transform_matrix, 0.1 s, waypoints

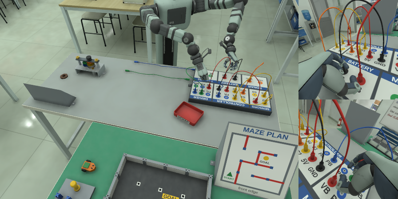R 711 9 101, 18 40 -90, 97 -25 8, 13, tips 17 21 90, 14 57 91, 5 37 57, -8 35 50. L 640 184 86, 36 -56 -74, -88 -48 -6, 14, tips 16 -21 90, 14 -57 91, 5 -37 56, -8 -35 50. Base. Camera 1534 -507 925, -68 12 -73, 23 97 -5
right matrix: 0.191 0.965 0.180 0.711 0.882 -0.249 0.401 0.009 0.432 0.082 -0.898 0.101; gripper: 0.013; thumb: 0.017 0.021 0.090; index: 0.014 0.057 0.091; middle: 0.005 0.037 0.057; ring: -0.008 0.035 0.050
left matrix: 0.320 -0.876 0.360 0.640 -0.674 -0.478 -0.563 0.184 0.666 -0.063 -0.744 0.086; gripper: 0.014; thumb: 0.016 -0.021 0.090; index: 0.014 -0.057 0.091; middle: 0.005 -0.037 0.056; ring: -0.008 -0.035 0.050
base: 0.000 0.000 0.000

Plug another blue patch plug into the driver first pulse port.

right matrix: 0.208 0.965 0.160 0.709 0.913 -0.250 0.321 0.003 0.350 0.079 -0.933 0.139; gripper: 0.014; thumb: 0.015 0.021 0.091; index: 0.014 0.058 0.091; middle: 0.005 0.037 0.062; ring: -0.008 0.034 0.055
left matrix: 0.307 -0.911 0.275 0.632 -0.762 -0.409 -0.502 0.188 0.570 -0.055 -0.820 0.106; thumb: 0.015 -0.021 0.090; index: 0.014 -0.058 0.092; middle: 0.005 -0.037 0.061; ring: -0.008 -0.034 0.054
